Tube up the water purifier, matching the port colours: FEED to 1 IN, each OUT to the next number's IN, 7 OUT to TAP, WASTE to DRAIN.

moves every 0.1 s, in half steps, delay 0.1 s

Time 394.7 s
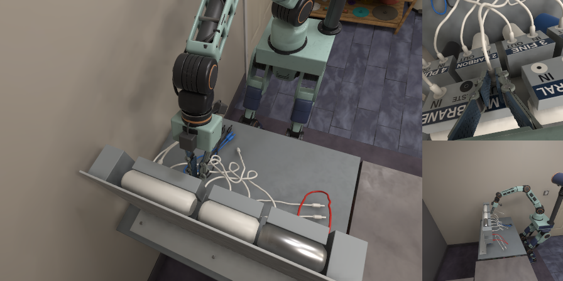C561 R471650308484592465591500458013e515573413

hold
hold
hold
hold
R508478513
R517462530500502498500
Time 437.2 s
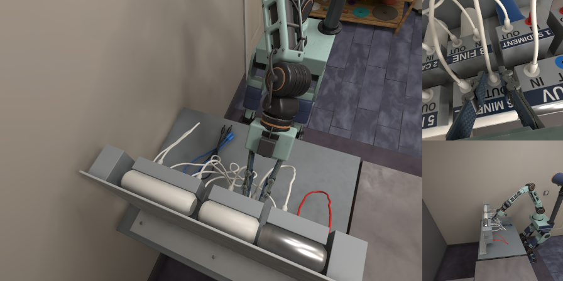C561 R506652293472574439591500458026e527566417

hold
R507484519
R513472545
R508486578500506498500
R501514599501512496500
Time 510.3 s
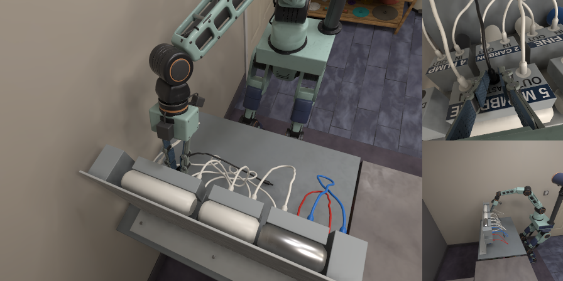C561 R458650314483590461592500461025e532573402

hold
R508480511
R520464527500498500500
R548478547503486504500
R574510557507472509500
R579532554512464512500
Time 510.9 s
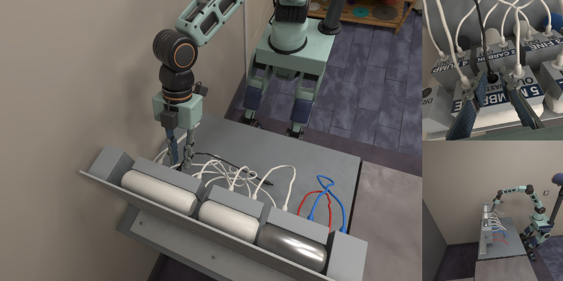C561 R461646318483590461593501463026e536568409

R576544549512458514500
R569550542512454514500
R567552540514452512500
R564550535514452512500
R564554533512450512500
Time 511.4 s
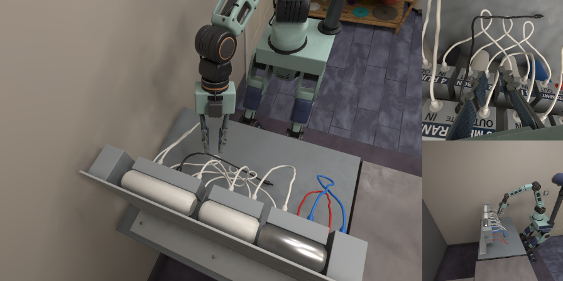C561 R482656332486592464599515501026e543560422

R561554527512452512500
R558556523512450512481
R559560517512450512500
R557562513510450511500
R556564506510450511500
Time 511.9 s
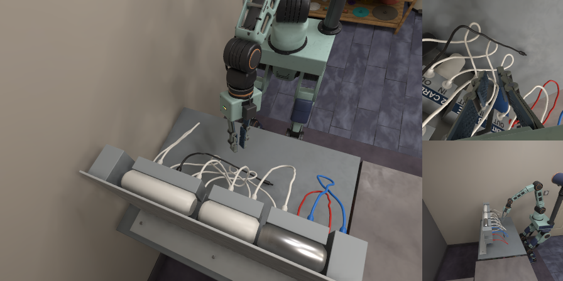C561 R499671339491595469585524547021e545559424

R552568498510450511500
R553574490509450509500
R548578482507452509500
R541582479505454509500e490532437
R539588478505456507500e488538433
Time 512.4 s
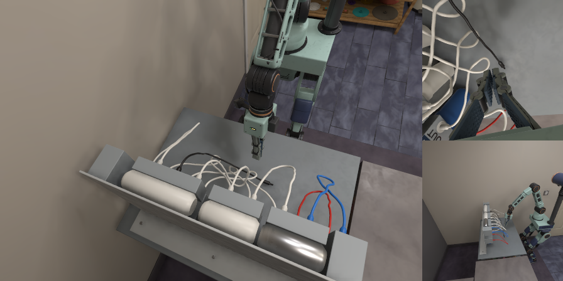C561 R513690339495596474550525583003e543563414

R531588477505466505500
R519582479503478504500
R510566484500488500500
R500548490
R497526494
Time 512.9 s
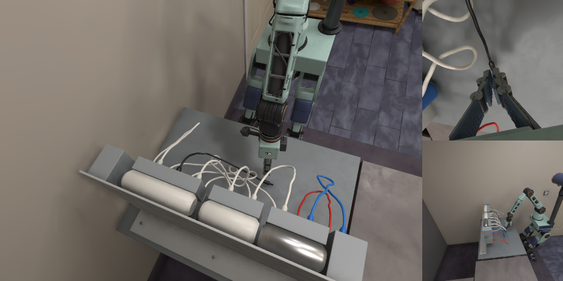C561 R522714333497597477520523595003e539575397

hold
hold
hold
R500500500500500500523
hold
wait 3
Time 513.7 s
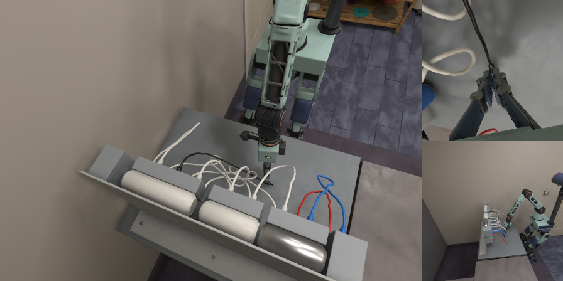C561 R521718332498597477519523595004e537577395

hold
hold
hold
hold
hold
R499524492500498498500
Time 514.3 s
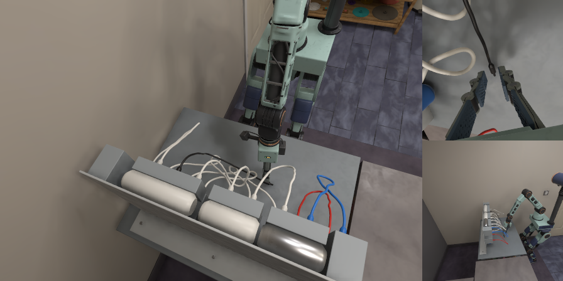C561 R521718332498597477519523595027e537577395

R496548484
R496550484500498498500
R499534492
R499518496498500500500
R499512496
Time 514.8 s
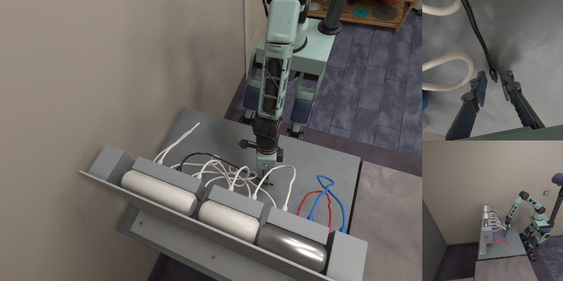C561 R521728329500597477518523596026e533584389

R500506498
hold
hold
R500500500500500500474
hold
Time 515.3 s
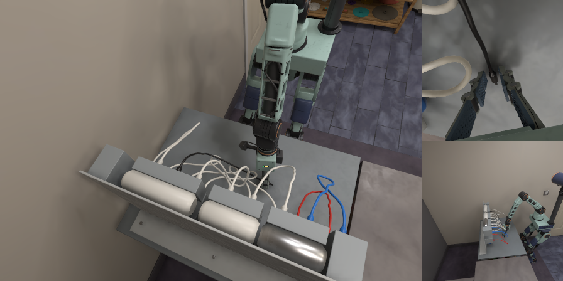C561 R521729329499597476518523595027e532585388

hold
hold
hold
hold
hold
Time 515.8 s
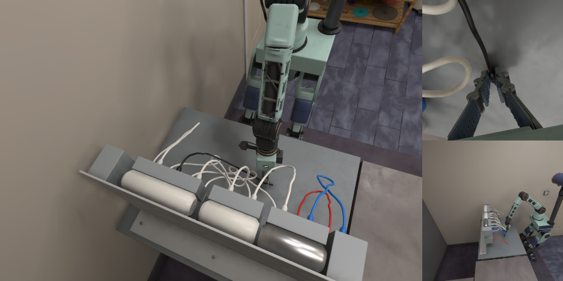C561 R521729329499597476518523595013e532585388

hold
R503480520
R504454540
R500424551
R490406550500504498500
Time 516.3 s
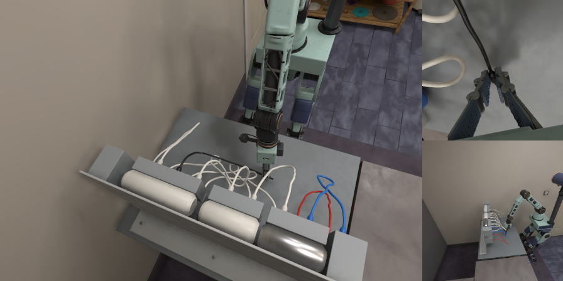C561 R521722334499597476518524595012e533580393

R478398540499518496500e527434583
R468394529497530494500
R466398515497538494500
R459398508495542493500
R458402501495544491500
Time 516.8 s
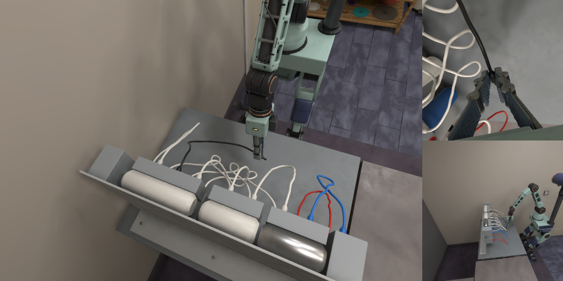C561 R514694343497596473541526587012e539563415

R455406499493546491500
R451410499493546491500
R449414500491546491500
R441418501490548489500
R438424502490546489500
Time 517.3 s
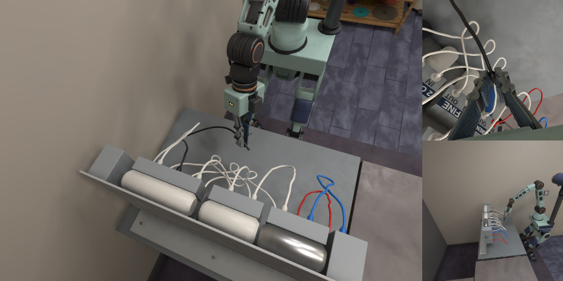C561 R501669343492594467576527559012e544557429

R431428501490548489500
R427438501490546489500
R419444502488546488500
R416450505486546488500
R410454504486544488500
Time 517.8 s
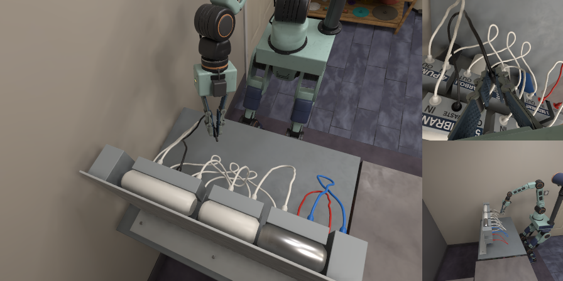C561 R480651344487592462597520517012e543556433

R408460504488542488500
R402464505488542486500
R400468509486540488500
R395472512486540488500
R393480513488536490500e458522462
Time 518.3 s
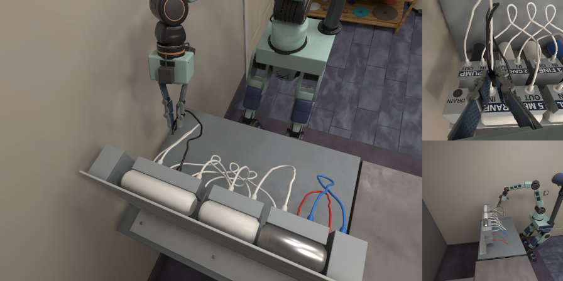C561 R454641346483589457597507476012e536559428

R388500509491524493500
R393522501493514497500
R414542481
R441550459498502500500
R464546453
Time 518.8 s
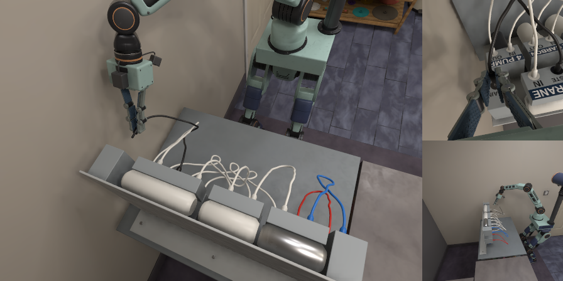C561 R427645345481588456592499460012e519569416

R480534461
R495516479
hold
R502500500
hold
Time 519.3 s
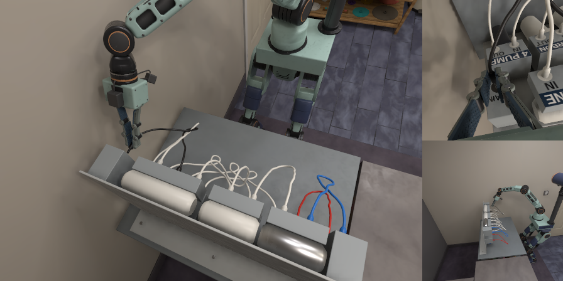C561 R423651338480587455591500459012e513575410

hold
hold
R497500492502502500500
R493502483502504500500
R493502481
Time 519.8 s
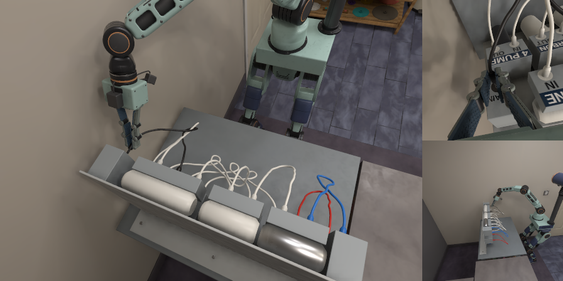C561 R423651338480587456591500459012e513576410

R494502485
R494498489
R494500487
R496502490
R497502492
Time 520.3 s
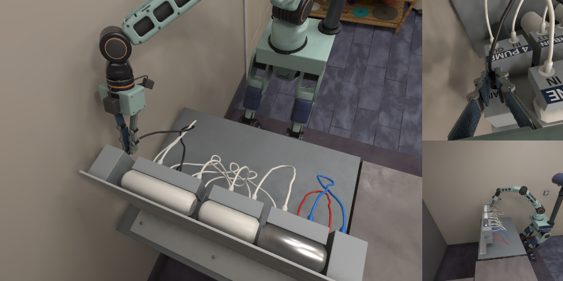C561 R421651334480588457591500458012e511579407

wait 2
R494502487
R491502479
R488502474
R487502470
R482502462496502503500
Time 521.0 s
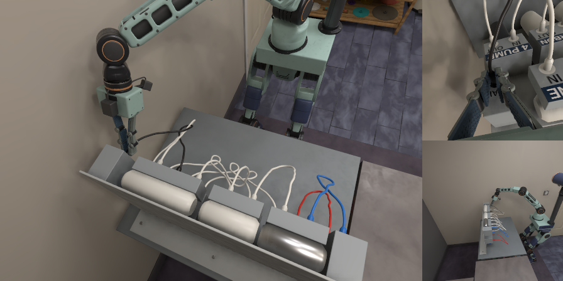C561 R421651332481588457591500458012e510581406

R481502458
R482502462
hold
R488502474
R494502487
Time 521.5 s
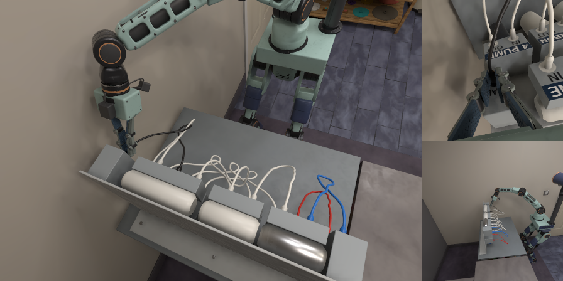C561 R420651331482589459591499458012e508584404

R497502494
R500502500
R500502498
R497502494500500500513
R497502492500500500500
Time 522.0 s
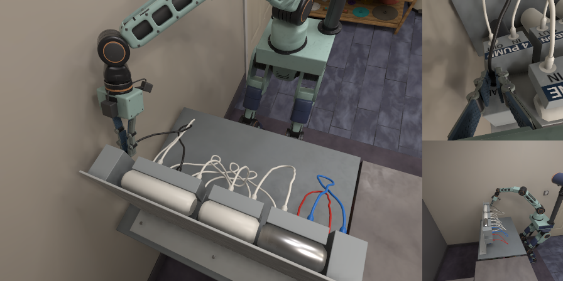C561 R420651331480588456591500458012e510580406

hold
hold
hold
hold
R508478511
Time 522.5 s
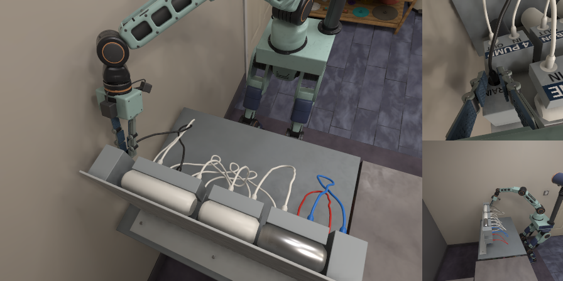C561 R420651331480588456591500458025e510581406

R514450526500500500519
R524428553
R531422572
R537422583e553444554
R540430591
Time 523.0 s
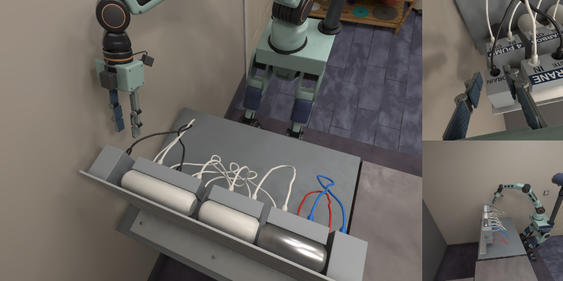C561 R426635343479587456591500458045e517571414

R540444585
R537454579
R528466562
R519478544
R508490523
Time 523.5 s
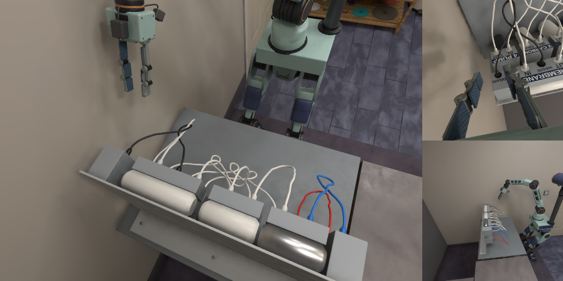C561 R435622364479587456591500458045e530560430

hold
hold
hold
hold
hold
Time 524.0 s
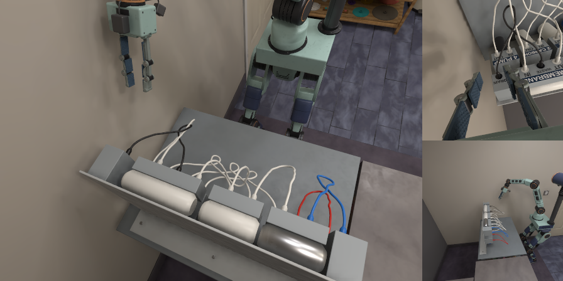C561 R436621366480588456591500458045e531559431

hold
hold
hold
hold
hold
